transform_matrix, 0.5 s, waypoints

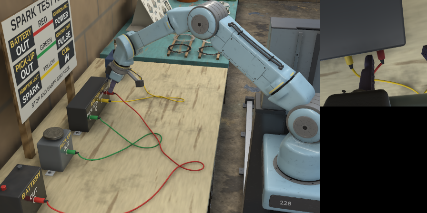R -179 -667 920, 0 -40 -92, -100 0 0, 72. Base. Camera 1106 -218 1619, -85 -18 -50, -20 98 -1
matrix: -0.003 -1.000 0.000 -0.179 -0.918 0.003 -0.396 -0.667 0.396 -0.001 -0.918 0.920; gripper: 0.072
base: 0.000 0.000 0.000

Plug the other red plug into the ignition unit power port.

matrix: -0.003 -1.000 -0.002 -0.180 -0.921 0.003 -0.389 -0.600 0.389 0.000 -0.921 1.003
